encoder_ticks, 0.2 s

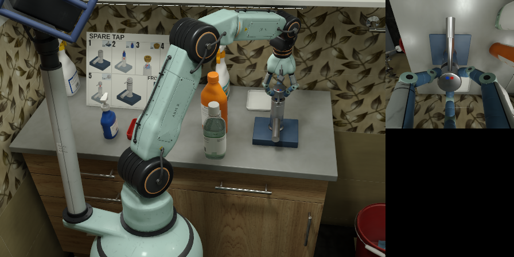R joints 33 22 79 8 68 -104, 464 -279 197, 6 1 -100, 36 93 3, 37, tips 0 -27 146, 23 13 146, -23 14 146. Torso joints 236. Camera -781 -447 1069, 72 28 -64, 32 -94 -6
2420,2296,2949,2140,2826,863,37,0,-27,146,23,13,146,-23,14,146,236

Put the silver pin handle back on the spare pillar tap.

2405,2315,2927,2106,2850,884,23,0,2,130,-13,-8,120,13,-7,120,236
